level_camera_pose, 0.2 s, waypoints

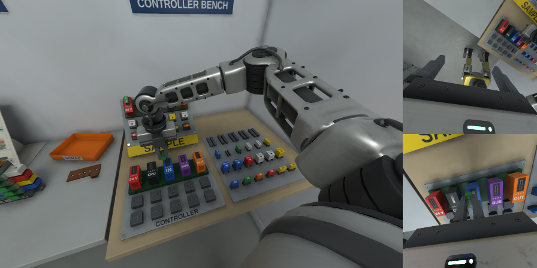R -137 373 351, 0 100 0, 95 -1 30, 13. L -331 1 76, 0 100 0, 81 0 58, 110. Base. Head -36 38. Camera 473, 0 62 78, 100 0 0
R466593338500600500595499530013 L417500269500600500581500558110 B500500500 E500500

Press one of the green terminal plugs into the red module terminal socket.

R454593334500600500595500530000
